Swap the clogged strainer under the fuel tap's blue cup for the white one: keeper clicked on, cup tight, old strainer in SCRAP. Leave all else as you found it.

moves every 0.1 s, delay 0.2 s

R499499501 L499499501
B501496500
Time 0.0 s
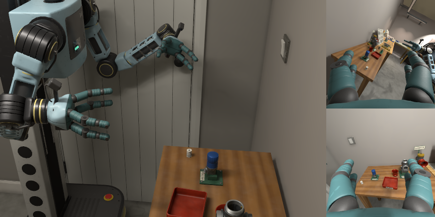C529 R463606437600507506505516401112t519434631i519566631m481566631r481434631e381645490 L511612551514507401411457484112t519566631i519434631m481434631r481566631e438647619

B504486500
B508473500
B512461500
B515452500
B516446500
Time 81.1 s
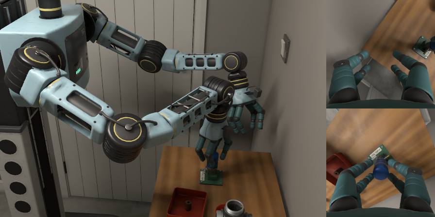C529 R535660467500600500565500576031t519477631i519523631m481524631r481477631e475612420 L568655499521589460412499452050t519533631i519467631m481467631r481533631e488614556

R499499500500435500500
R499500501500435500500
R499499501500435500500
R499499501500434500500
R499499500500434500500
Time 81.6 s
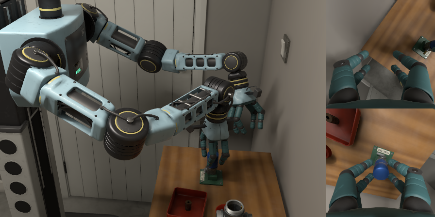C529 R535660467500600500469500595031t519477631i519523631m481524631r481477631e476608418 L568655499521589460412499452050t519533631i519467631m481467631r481533631e488614556

R499499500500435500500e503490498
R499499500500435500500
R499499500500435500500
R499499500500439500500
R499499500500458500500
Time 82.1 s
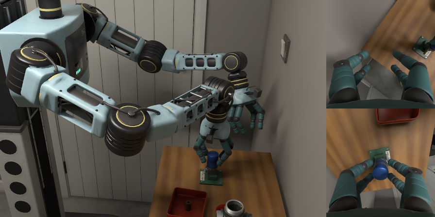C529 R535660467500600500402500522031t519477631i519523631m481524631r481477631e477604417 L568655499521589460412499452050t519533631i519467631m481467631r481533631e488614556

R499499501500479500500
hold
hold
hold
R498500500500502499500t500505500i500494500m500494500r500506500
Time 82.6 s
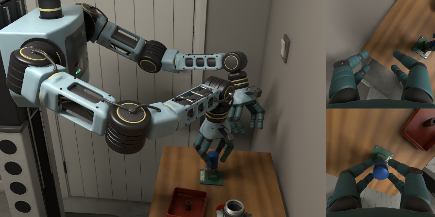C529 R535660467500600500407500464031t519477631i519523631m481524631r481477631e478603417 L568655499521589460412499452050t519533631i519467631m481467631r481533631e488614556

R498500500500503499500t500510500m500489500r500510500
R499499500500506500500i500494500m500490500r500507500
R499499500500510500500t500505500i500494500m500495500r500505500
R499499500500518500500t500501500i500498500r500501500
R499500500500526500500t500503499i500494498m500494498r500506498
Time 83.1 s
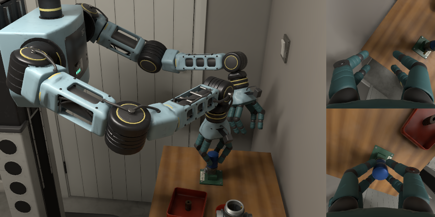C529 R535660467500600500405500469017t519485631i519518631m481515631r481484631e478603416 L568655499521589460412499452050t519533631i519467631m481467631r481533631e488614556

R499500500500540500500t500506497i500490496m500489496r500511496
R499500500500553500500m500489495
R499500500500562500500t500506497i500491496m500489495r500510496e500504503
R499500500500565500500r500511495
R499500500500565500500
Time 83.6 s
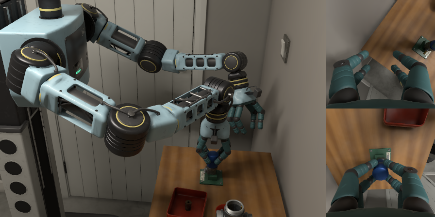C529 R535661467500600500403500526010t519487630i519513630m481513630r481487630e477605417 L568655499521589460412499452050t519533631i519467631m481467631r481533631e488614556

R499500500500565500500m500490496r500510496
R499499500500565500500
R499499500499565500500i500492497
R499499500500565500500
R499499500500566500500
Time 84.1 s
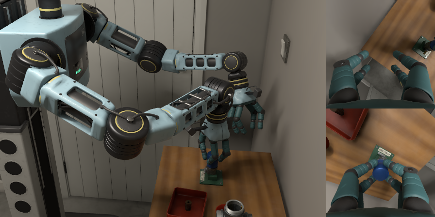C529 R535661467500600500472500596009t519487629i519513630m481513630r481487630e476608418 L568655499521589460412499452050t519533631i519467631m481467631r481533631e488614556

R499499500500566500500e499506505
R499499500500565500500
R499499500500565500500
R499499500500565500500
R499499500500565500500
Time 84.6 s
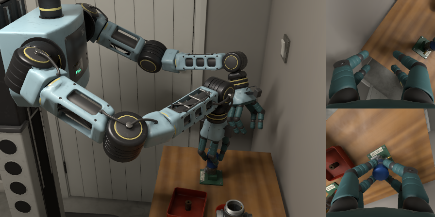C529 R535661467500600500568500573009t519487629i519513630m481513630r481487630e475611420 L568655499521589460412499452050t519533631i519467631m481467631r481533631e488614556

R499499500500565500500
R499499500500566500500e498508506
R499499500500566500500
R499499500500565500500
R499499500500565500500
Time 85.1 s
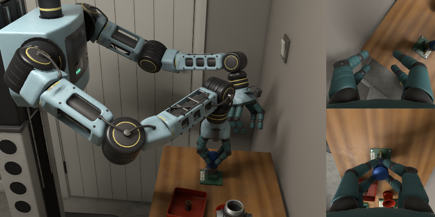C529 R535661467499600501599501489009t519487629i519513630m481513630r481487630e474616422 L568655499521589460412499452050t519533631i519467631m481467631r481533631e488614556

R499499500499565500500
R499499500499565500500
R499499501500565500500e497509510
R498499500500565500500
R499499501500566500500
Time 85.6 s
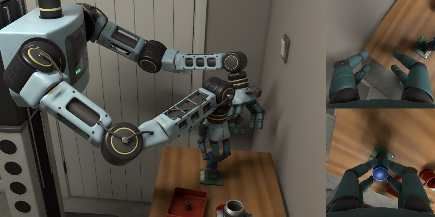C529 R535661467500600501532501405009t519487629i519512630m481513630r481487630e472621426 L568655499521589460412499452050t519533631i519467631m481467631r481533631e488614556

R499499501499562500500
R499499501499543500500
hold
R499499500
hold
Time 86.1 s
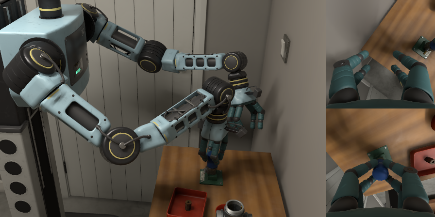C529 R535661467500600500448500415009t519487629i519512630m481513630r481487630e470625431 L568655499521589460412499452050t519533631i519467631m481467631r481533631e488614556

hold
R499499500500499500500t500502499i500496498m500495498r500505498
R499499500500497500500t500501500i500501500m500501500r500501500
R499499500500494500500t500498500i500502500m500502500r500498500
R499499500500489500500t500496500i500504500m500504500r500496500
R499499500500483499500t500492500i500508500m500508500r500492500
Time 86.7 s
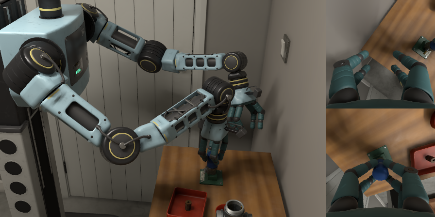C529 R535661467500600500448500414011t519487630i519514630m481514630r481486630e470626431 L568655499521589460412499452050t519533631i519467631m481467631r481533631e488614556

R499499500500475499500t500490501i500510501m500510500r500491500e503493493
R499499501500460500500t500493501i500508501
R499499500500446500500i500504501m500503501r500496501
R499499500500438500500
R499499500501436500500
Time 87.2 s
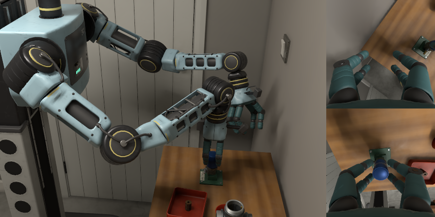C529 R535661467500600500487500401030t519477630i519523631m481524630r481477630e471623429 L568655499521589460412499452050t519533631i519467631m481467631r481533631e488614556

R499499500501435500500
R499499500500435500500
R499499500500435500500e506486491
R499499500500435500500
R499499500500435500500
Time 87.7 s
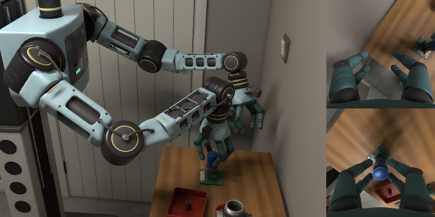C529 R535661467500600500577500437031t519476631i519524631m481523631r481476631e473619424 L568655499521589460412499452050t519533631i519467631m481467631r481533631e488614556

R499499500500434500500
R499499500500434500500
R499499500501435501500
R499499500500435501500
R499499500500435500500
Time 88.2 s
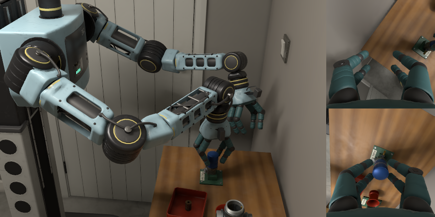C529 R535660467500600500594500534031t519476631i519524631m481523631r481476631e475614421 L568655499521589460412499452050t519533631i519467631m481467631r481533631e488614556

R498499500500435500500
R499499501500435500500
R499499501500435500500e504489497
R499500500500434500500
R499499500500434500500
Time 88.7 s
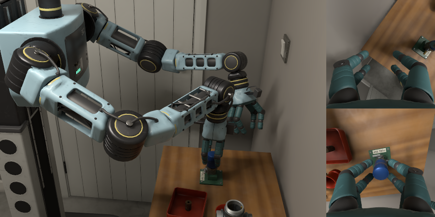C529 R535661467500600500519501598031t519476631i519524631m481523631r481476631e476610419 L568655499521589460412499452050t519533631i519467631m481467631r481533631e488614556

R499499500500435500500
R499499501500435500500
R499499501500435500500
R499499500500435500500
R499500500500435500500
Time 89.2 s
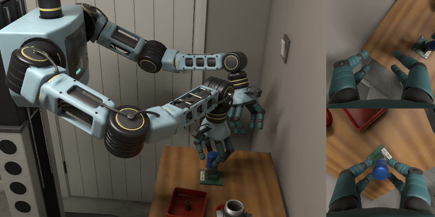C529 R535660467500600500425500567031t519476631i519524631m481523631r481476631e477606417 L568655499521589460412499452050t519533631i519467631m481467631r481533631e488614556

R499499500500434500500
R499499500500438500500e502492499
R498499500500457500500
hold
hold
